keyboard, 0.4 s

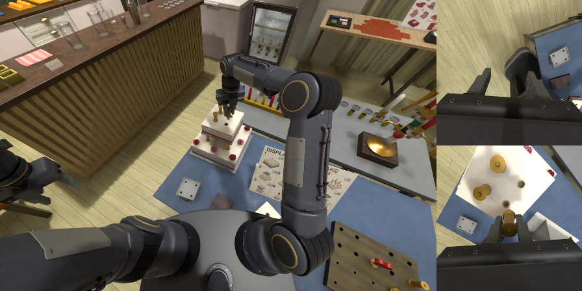R 50 522 535, 0 100 -1, 96 0 29, 24. L -447 449 141, 0 100 0, 80 0 59, 66. Base. Head -1 56. Camera 827, 0 83 56, 100 0 0

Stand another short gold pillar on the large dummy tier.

R> a6 w2 x5
